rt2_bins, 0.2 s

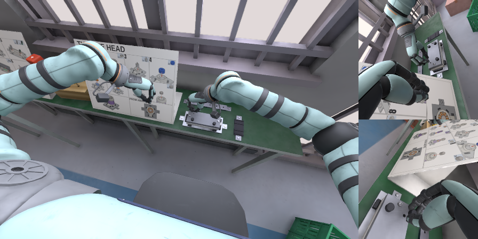R 461 48 845, 0 0 -100, 30 95 0, 6, tips 13 29 104, 21 47 105, 6 49 105. L 401 215 944, 0 0 -100, -50 86 0, 0, tips 13 -35 105, 20 -42 105, 6 -42 106. Base. Head 14 52. Camera 143 20 1324, 47 15 -87, 24 -97 -4

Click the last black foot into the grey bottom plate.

0 127 129 127 127 127 126 255 128 128 128 128 128 128 128 128 128 128 128 128 128 128 128 255 128 128 128 128 128 128 128 128 128 128 128 128 128 128
